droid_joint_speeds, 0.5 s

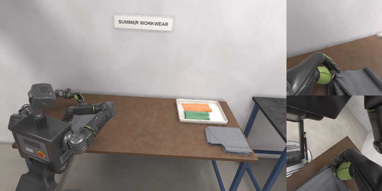R joints 97 8 -104 111 113 -46 -38, 247 107 57, 3 -2 -100, -63 78 -4, 0, tips 12 45 123, 22 56 126, 3 57 126, -12 49 122, -28 51 110. L joints 58 41 -48 70 79 -45 28, 671 212 80, 12 -64 -76, -99 -7 -10, 0, tips 11 -55 118, 25 -49 123, 4 -60 127, -13 -50 122, -27 -51 109. Torso joints 337. Base. Camera -654 -829 1154, 81 28 -52, 35 -93 5

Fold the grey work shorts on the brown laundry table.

[-0.01, -0.11, -0.06, -0.08, 0.01, 0.00, -0.07, 1.00, 0.000, 0.000, 0.000, 0.000, 0.000, 0.000, 0.000, 0.000, 0.000, 0.000, 0.000, 0.000, 0.000, 0.000, 0.000, -0.10, 0.00, 0.06, -0.08, 0.13, 0.06, -0.18, 1.00, 0.000, 0.000, 0.000, 0.000, 0.000, 0.000, 0.000, 0.000, 0.000, 0.000, 0.000, 0.000, 0.000, 0.000, 0.000, 0.001, 0.000, 0.000, 0.000]
